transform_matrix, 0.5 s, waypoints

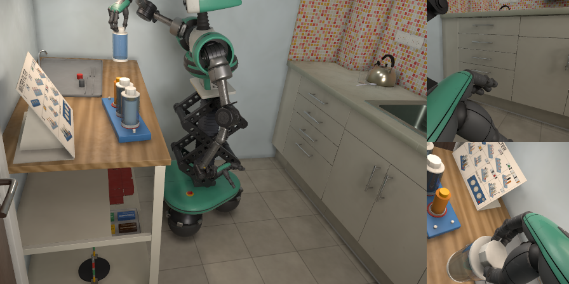R 472 -11 1167, 1 0 -100, 75 67 1, 36, tips 15 20 124, 24 72 125, 6 71 126, -10 42 56, -22 42 51. L -112 350 508, -77 31 -55, 60 63 -48, 96, tips 15 12 123, 21 -106 124, 4 -106 125, -13 -107 122, -28 -104 102. Base. Camera 579 1779 1532, -31 -83 -47, -95 28 12
right matrix: -0.667 0.745 0.011 0.472 0.745 0.667 0.000 -0.011 -0.007 0.008 -1.000 1.167; gripper: 0.036; thumb: 0.015 0.020 0.124; index: 0.024 0.072 0.125; middle: 0.006 0.071 0.126; ring: -0.010 0.042 0.056; little: -0.022 0.042 0.051
left matrix: -0.198 0.604 -0.772 -0.112 0.706 0.634 0.315 0.350 0.680 -0.482 -0.552 0.508; gripper: 0.096; thumb: 0.015 0.012 0.123; index: 0.021 -0.106 0.124; middle: 0.004 -0.106 0.125; ring: -0.013 -0.107 0.122; little: -0.028 -0.104 0.102
base: 0.000 0.000 0.000

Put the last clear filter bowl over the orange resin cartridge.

right matrix: -0.682 0.731 0.011 0.461 0.731 0.682 0.004 0.015 -0.005 0.011 -1.000 1.168; gripper: 0.021; thumb: 0.017 0.042 0.119; index: 0.022 0.061 0.123; middle: 0.006 0.060 0.122; ring: -0.010 0.042 0.057; little: -0.021 0.041 0.052
